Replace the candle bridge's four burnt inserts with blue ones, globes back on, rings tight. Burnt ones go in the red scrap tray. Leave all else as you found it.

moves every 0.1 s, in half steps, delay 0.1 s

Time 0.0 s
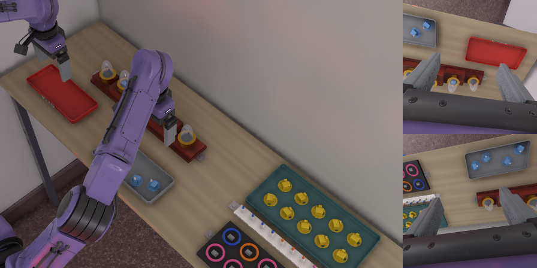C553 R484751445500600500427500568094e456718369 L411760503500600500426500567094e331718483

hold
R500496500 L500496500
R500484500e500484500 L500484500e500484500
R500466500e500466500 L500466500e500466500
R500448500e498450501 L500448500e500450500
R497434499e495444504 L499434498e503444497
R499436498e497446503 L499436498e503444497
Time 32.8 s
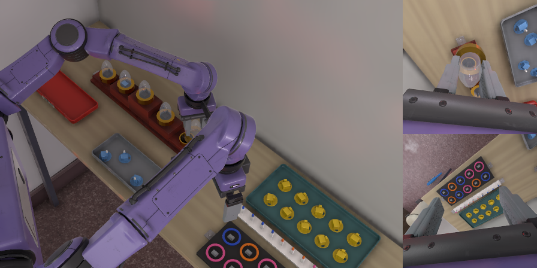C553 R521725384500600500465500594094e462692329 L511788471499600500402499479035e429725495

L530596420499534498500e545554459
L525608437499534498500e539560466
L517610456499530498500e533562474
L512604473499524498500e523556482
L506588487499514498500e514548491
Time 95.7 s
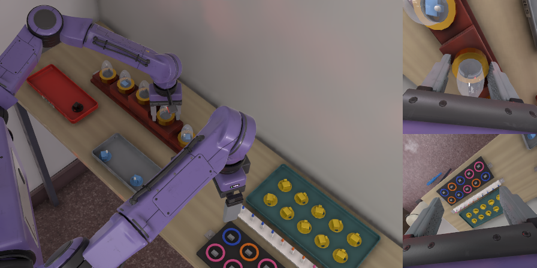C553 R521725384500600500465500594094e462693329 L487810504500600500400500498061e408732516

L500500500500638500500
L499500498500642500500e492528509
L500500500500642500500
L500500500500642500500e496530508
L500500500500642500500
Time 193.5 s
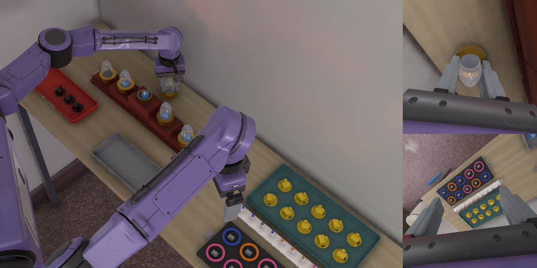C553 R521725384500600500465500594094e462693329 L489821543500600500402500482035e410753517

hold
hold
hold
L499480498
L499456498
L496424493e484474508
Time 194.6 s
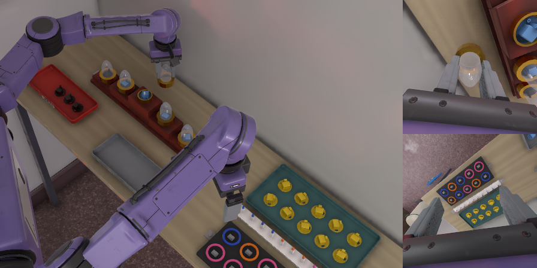C553 R521725384500600500465500594094e462693329 L485798539500600500402500482035e404745520

L454396438e451464510
L450410434e450470508
L451436436e454486509
L452464440e456492508
L462506451
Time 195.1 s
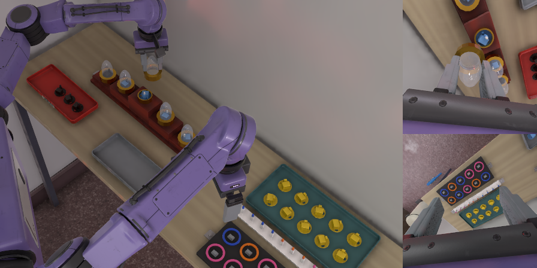C553 R521725384500600500465500594094e462693329 L475779526501600501402501482035e393737522

L471540463
L484566478
L492576488
L497568497
L499552498
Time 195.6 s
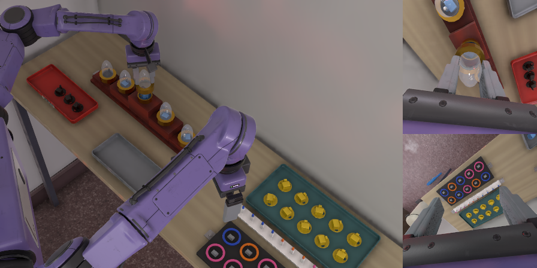C553 R521725384500600500465500594094e462693329 L471789520500600500402500482035e387740524

L500530500
L499514498
hold
hold
hold
L500504500
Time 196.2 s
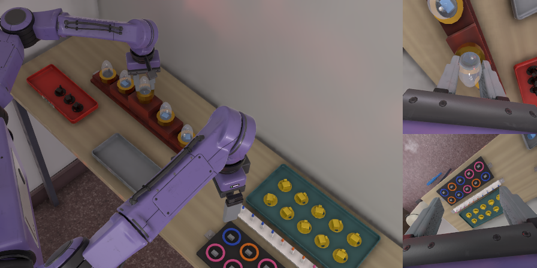C553 R521725384500600500465500594094e462693329 L471794520500600500402500482035e387742524

L500508500
L500514500
L500514500
L500516500
L500514500
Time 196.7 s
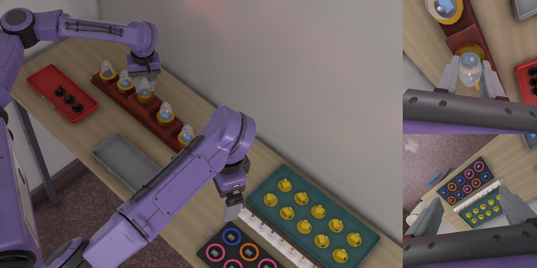C553 R521725384500600500465500594094e462693329 L471796520500600500402500482035e387742524

hold
hold
hold
hold
L500502500
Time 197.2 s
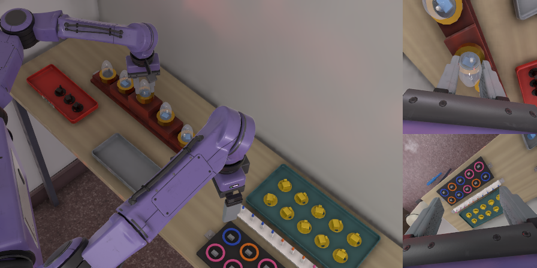C553 R521725384500600500465500594094e462693329 L470797520500600500402500482035e387743524

hold
L498502501
hold
L497502499
hold
L500502500
hold
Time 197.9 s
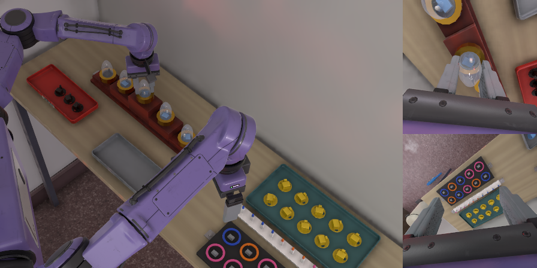C553 R521725384500600500465500594094e462693329 L470798520500600500402500482035e386743524

L504500501
hold
L504500499
hold
L502500499
L500500500
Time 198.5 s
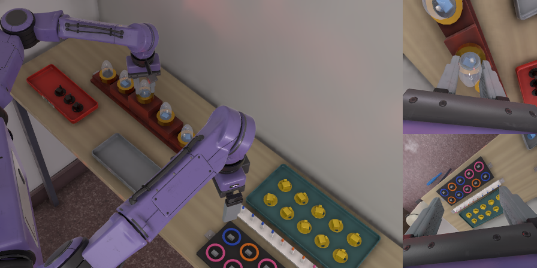C553 R521725384500600500465500594094e462693329 L471798520499600500402499482035e387743524

hold
L498500501
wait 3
L499504498500500500490
L499508498
hold
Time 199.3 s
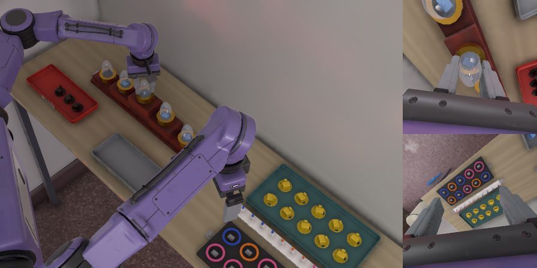C553 R521725384500600500465500594094e462693329 L470798520500600500402500482035e387743524

L500504500500500500527
hold
hold
hold
L500502500e498506501
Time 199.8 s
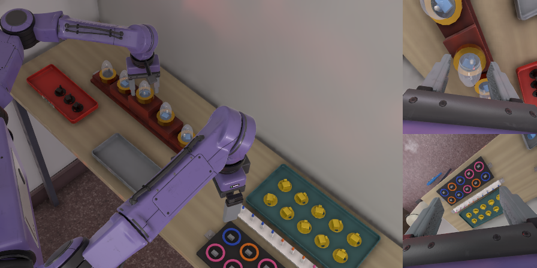C553 R521725384500600500465500594094e462693329 L470799520500600500402500482061e387743524

L500512500e503512501
L502524499
L502528499
L502526499
hold
